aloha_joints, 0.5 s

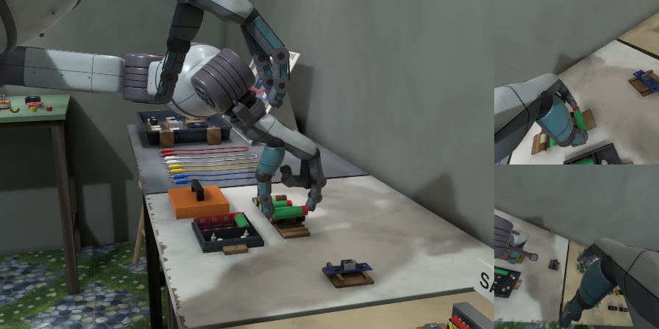R joints 122 56 -58 106 -111 93 -137, 777 -292 292, 0 0 -100, 100 0 0, 119, tips 21 -14 152, 30 130 154, 6 130 155. L joints 117 16 -80 85 45 -93 84, 882 -59 56, 0 -1 -100, -94 -35 1, 38, tips 22 -17 153, 22 -97 154, 8 -54 86. Torso joints 292. Camera 835 -1022 395, -3 96 -27, 100 3 -1
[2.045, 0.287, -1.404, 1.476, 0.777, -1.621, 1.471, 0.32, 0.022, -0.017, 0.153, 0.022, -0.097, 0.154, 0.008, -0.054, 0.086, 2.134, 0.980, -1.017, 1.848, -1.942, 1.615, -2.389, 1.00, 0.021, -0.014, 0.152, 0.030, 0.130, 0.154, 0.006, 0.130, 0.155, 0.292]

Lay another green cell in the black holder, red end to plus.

[2.180, 0.151, -1.563, 1.378, 1.092, -2.026, 2.278, 0.20, 0.022, -0.029, 0.152, 0.023, -0.085, 0.153, 0.008, -0.054, 0.080, 2.134, 0.981, -1.017, 1.850, -1.942, 1.615, -2.388, 1.00, 0.021, -0.014, 0.152, 0.030, 0.130, 0.154, 0.006, 0.130, 0.155, 0.292]
